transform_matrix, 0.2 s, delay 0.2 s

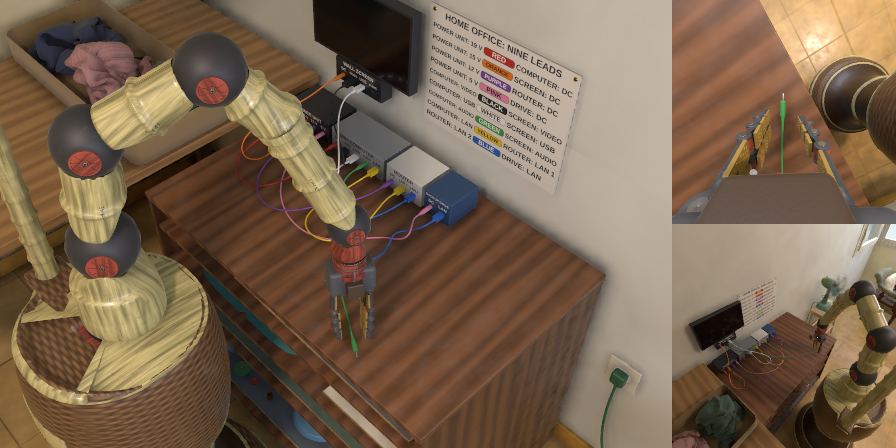R 382 -254 747, -5 -7 -100, -88 48 1, 44. Base. Camera -301 -990 2063, 46 53 -71, 73 -68 -2
matrix: -0.479 -0.877 -0.047 0.382 -0.874 0.481 -0.066 -0.254 0.080 0.009 -0.997 0.747; gripper: 0.044
base: 0.000 0.000 0.000

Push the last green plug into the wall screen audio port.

matrix: -0.508 -0.859 -0.053 0.383 -0.857 0.511 -0.072 -0.255 0.089 0.009 -0.996 0.743; gripper: 0.020
